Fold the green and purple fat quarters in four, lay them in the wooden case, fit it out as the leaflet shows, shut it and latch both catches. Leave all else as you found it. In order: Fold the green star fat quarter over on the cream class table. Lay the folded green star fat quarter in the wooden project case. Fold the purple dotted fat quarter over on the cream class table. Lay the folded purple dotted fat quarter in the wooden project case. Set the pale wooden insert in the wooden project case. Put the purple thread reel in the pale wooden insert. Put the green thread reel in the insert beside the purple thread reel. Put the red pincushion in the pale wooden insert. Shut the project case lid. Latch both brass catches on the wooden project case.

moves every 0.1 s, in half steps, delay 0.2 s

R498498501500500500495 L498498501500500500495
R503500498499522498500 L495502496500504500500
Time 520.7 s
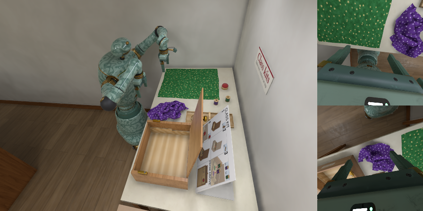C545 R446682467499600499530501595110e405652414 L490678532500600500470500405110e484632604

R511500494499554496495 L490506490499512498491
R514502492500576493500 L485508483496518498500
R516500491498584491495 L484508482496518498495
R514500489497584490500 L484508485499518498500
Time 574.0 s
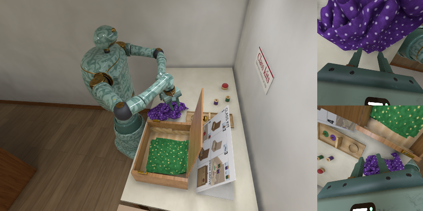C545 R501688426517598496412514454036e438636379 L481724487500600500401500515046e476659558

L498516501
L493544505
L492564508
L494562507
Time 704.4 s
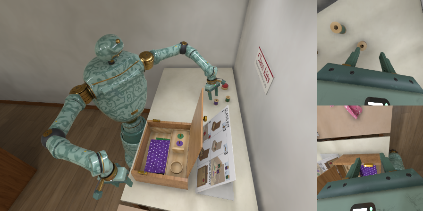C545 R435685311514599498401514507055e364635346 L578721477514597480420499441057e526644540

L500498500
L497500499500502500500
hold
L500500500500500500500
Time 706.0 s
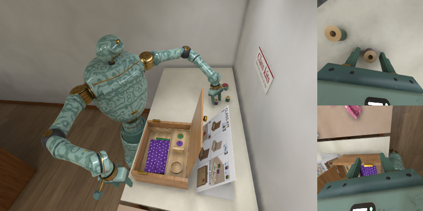C545 R436685311514599498401514507055e364635346 L583736477514597480418500443057e529650533

L500500500500500500460
L500500500500500500490
L500500500500500500490
L498500501500500500490
hold
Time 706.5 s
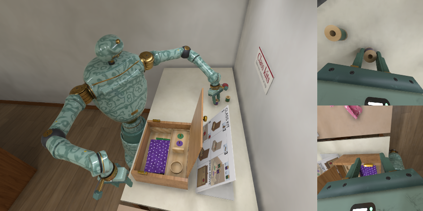C545 R435685311514599498401514507055e364635346 L583736477514597480418500443033e529650533

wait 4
L495462496
L487428489
L468418475
L449432459
L435446444
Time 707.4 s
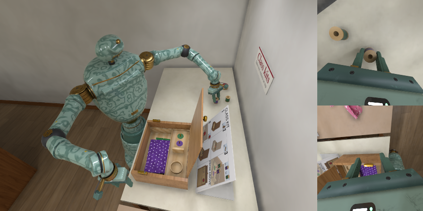C545 R436685311514599498401514507055e364635346 L582729476514597480418500443033e529647536

L424454436
L417460429
L413462427
L410464426
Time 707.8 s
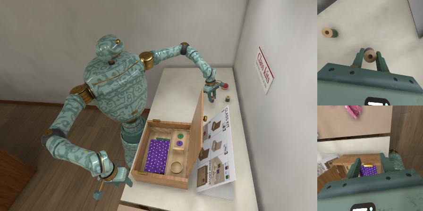C545 R436685311514599498401514507055e364635346 L567716464514597480418501443033e528645537

L410464426
L409464427e521494450
L409464427
L409466427
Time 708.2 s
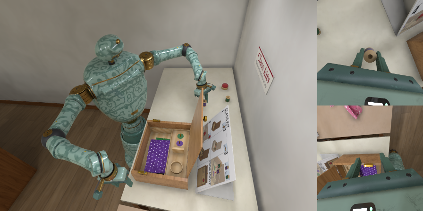C545 R436685311514599498401514507055e364635346 L551709450514597480418500443033e531645531

L410470429501500502500
L410470429
L412472429
L418478423
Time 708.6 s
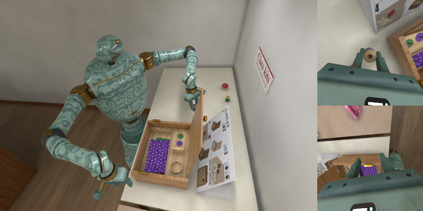C545 R435685311514599498401514507055e364635346 L532702434514597480418500443033e535644516

L427482415
L438488406500498500500
L450494402
L459502398
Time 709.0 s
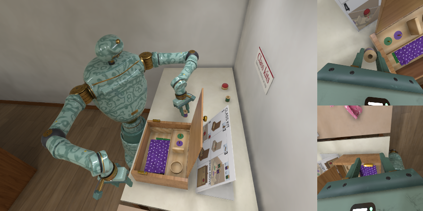C545 R435685311514599497401514507055e364635346 L513697415514597481418501443033e536641488

L469510399
L475524410
L482534424
L488554449
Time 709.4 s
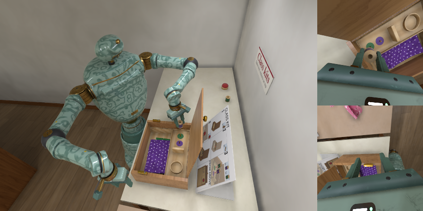C545 R435685311514599497401514507055e364635346 L505699394514597482419501442033e529642467

L494564471
L499546491
L502518499
hold
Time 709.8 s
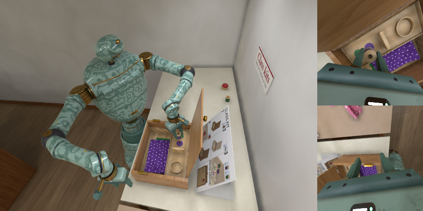C545 R435685311514599498401514507055e364635346 L502710384514597481419501442033e524650460

hold
hold
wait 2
L500500504
hold
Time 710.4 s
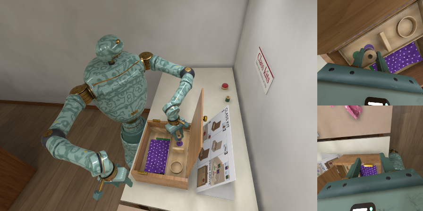C545 R435685311514599498401514507055e364635346 L503711384514597481418500442033e524650460

hold
hold
L499506498
L501516497
L502522499
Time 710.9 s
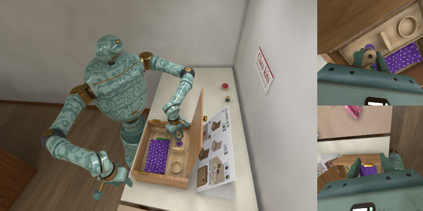C545 R435685311514599498401514507055e364635346 L503711385514597481418500442033e525650461

L500524500
L500526500
L500528500
L500528500
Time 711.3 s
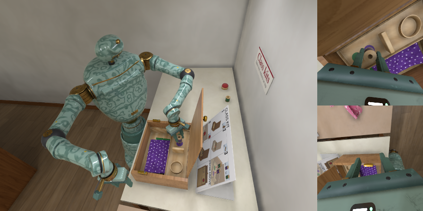C545 R436685311514599498401514507055e364635346 L503716384514597481418501442033e524654460

L498528501
L498518501
hold
hold
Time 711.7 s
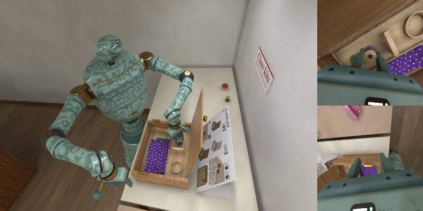C545 R435685311514599498401514507055e364635346 L503722384514597481418501442033e523657460

hold
L501502502500498500511
hold
hold
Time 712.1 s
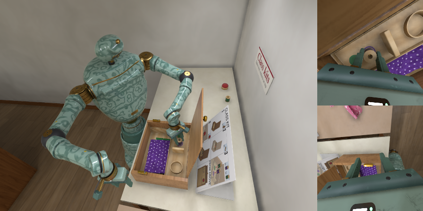C545 R435685311514599498401514507055e364635346 L503722384515597480419500442045e523657460

hold
L498474501
L498432501
L500404504
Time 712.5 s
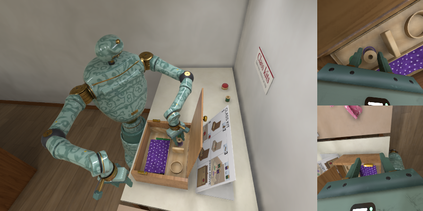C545 R435685311514599498401514507055e364635346 L503721384515597480419500441044e523656460

L502400511497500499500
L506416522496500498500
L512432539494498494500
L518452557490498492500
